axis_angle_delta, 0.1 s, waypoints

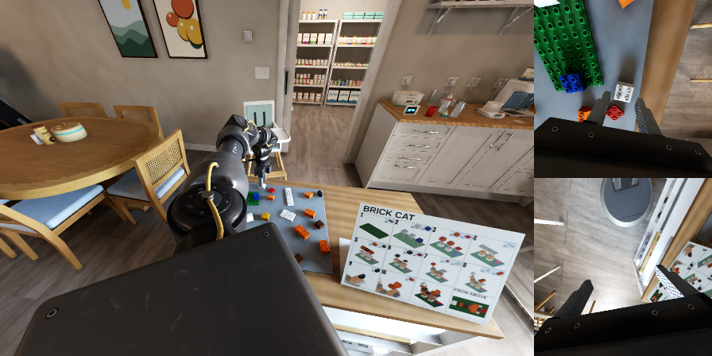R 364 -129 370, 0 0 -100, 0 100 0, 110. L 354 784 55, 0 0 -100, 66 75 0, 44. Base. Head 67 39. Camera 83 80 690, 30 72 -63, 92 -39 0

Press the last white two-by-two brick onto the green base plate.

right position: 0.0 0.0 0.0
left position: -0.3 0.3 -1.6; rotation: 0.62 -0.28 0.73 0.1
base: 0.0 0.0 -0.1
head: -0.6 0.1
